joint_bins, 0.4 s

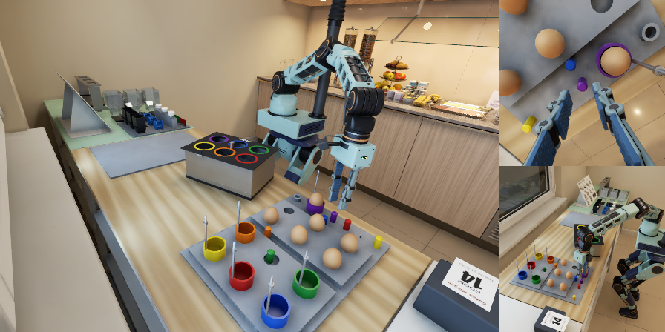R joints -70 61 -28 53 26 71 69, 383 562 92, 1 0 -100, -38 -92 0, 33. Torso joints 294. Base. Camera 1002 846 491, -60 -66 -45, -76 65 7

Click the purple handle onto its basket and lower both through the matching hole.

128 132 129 130 129 123 131 61 128 128 128 128
